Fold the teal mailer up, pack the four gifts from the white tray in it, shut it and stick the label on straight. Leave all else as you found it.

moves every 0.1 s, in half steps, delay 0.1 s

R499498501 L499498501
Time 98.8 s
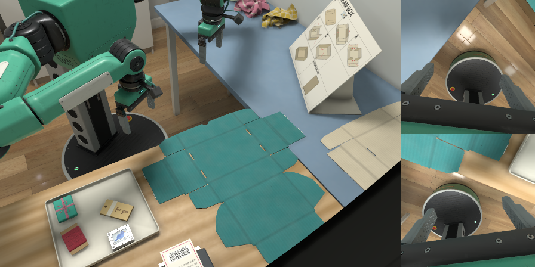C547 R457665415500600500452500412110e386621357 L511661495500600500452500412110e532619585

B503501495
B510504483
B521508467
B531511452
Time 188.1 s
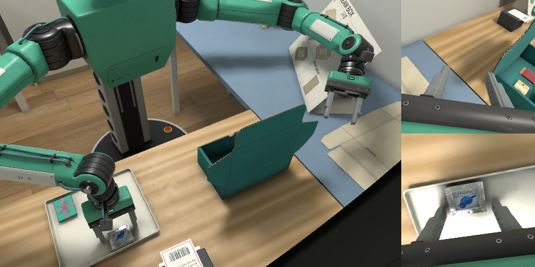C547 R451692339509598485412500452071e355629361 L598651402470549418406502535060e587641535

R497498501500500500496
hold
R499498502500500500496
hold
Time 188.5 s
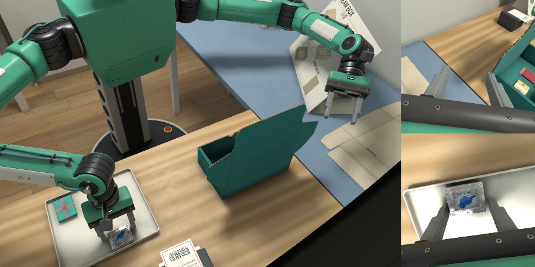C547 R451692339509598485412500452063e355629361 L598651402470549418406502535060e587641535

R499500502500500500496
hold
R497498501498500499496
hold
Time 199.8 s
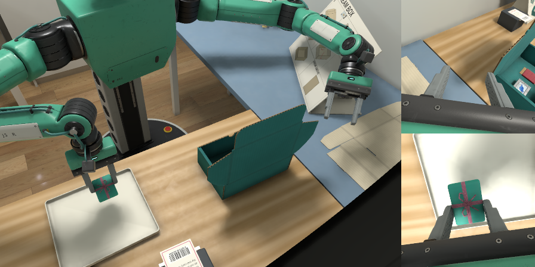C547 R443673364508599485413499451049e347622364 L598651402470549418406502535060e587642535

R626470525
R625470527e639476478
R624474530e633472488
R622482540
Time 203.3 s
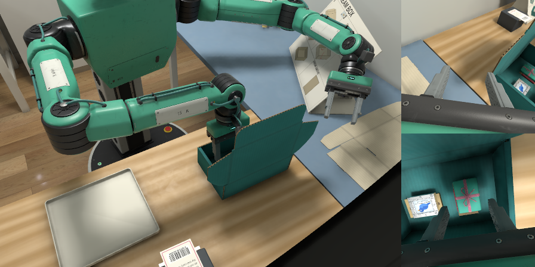C547 R524676392509598484412500452065e433620367 L598651402470549418406502535060e587641535

R482452492499458493500
R471466486498442490507
R462476482496436488500
R457486480497434486500e419514470
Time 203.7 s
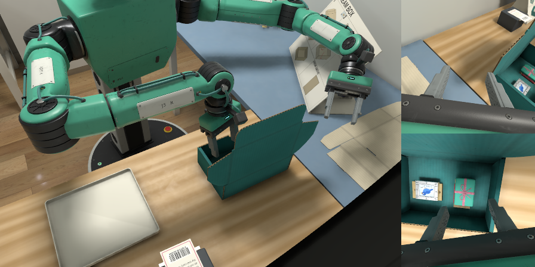C547 R519666390519597487432504426072e425616363 L598651402470549418406502535060e587642535

R458492480497436486500
R462494482496436488500
R463496485496436488500
R459496483496434488500
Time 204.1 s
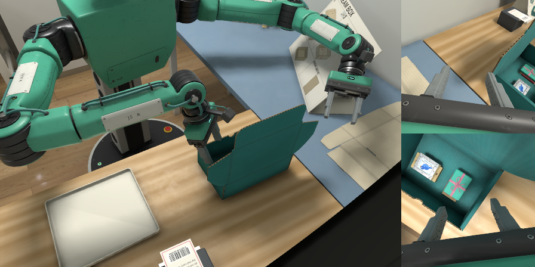C547 R511665386533594497474506404072e408619358 L598651402470549418406502535060e587641535

R452498480496434488500
R452500480497436486500e427526493
R460504486497436486500
R476514494496442490500
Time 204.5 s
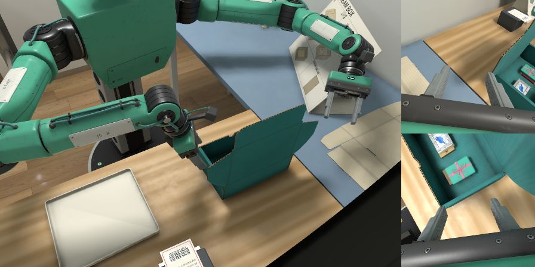C547 R502665382540591512521504402072e393625355 L598651402470549418406502535060e587642535

R498528506497456492500
R507530509498474495500
R504516506
R499502502
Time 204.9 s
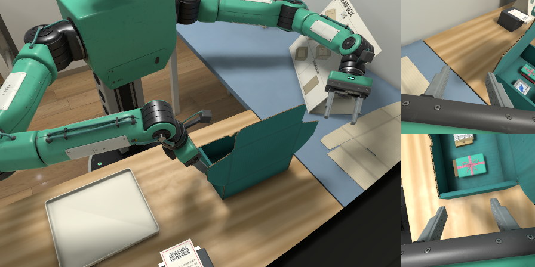C547 R502670383540589522547500412072e389632355 L598651402470549418406502535060e587642535

hold
hold
R516502509
R532504518
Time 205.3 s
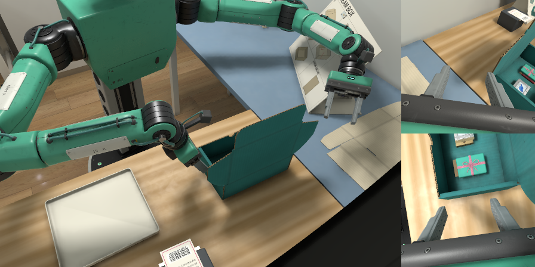C547 R502670383540589521547500412072e389632355 L598651402470549418406502535060e587642535

R532510518
R519514512 L497500497
R507516505 L485508474500496500500
R499518502 L471516451
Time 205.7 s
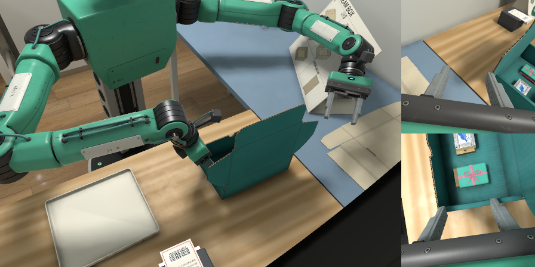C547 R508673386540589522547500412072e396633356 L598651401470549418406502535060e587642535

R496524498 L455512451500496500500
R494526498 L448504469
R494524498 L453498498
L463502517
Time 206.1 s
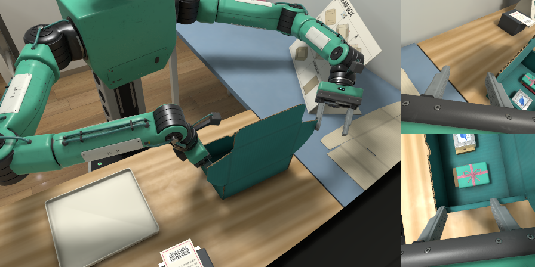C547 R508675386541588522547500412072e396635356 L589653394473548417405502533059e587643529

R497524501 L467504523e501496524
L467502521e501494524
L465500516e500496522
L462502512500504500500e500498511
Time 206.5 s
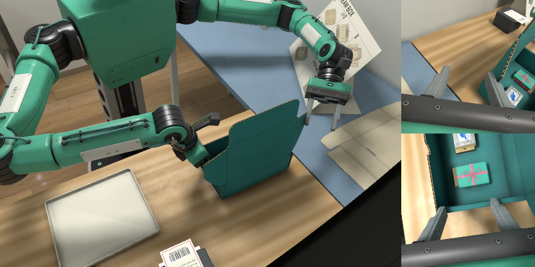C547 R508675386541588522547500412072e395635356 L583654398473549417405502532059e587642534

L458502508500524500500
L452502506503546499500
L448500494503556499500
L443498481500558500500
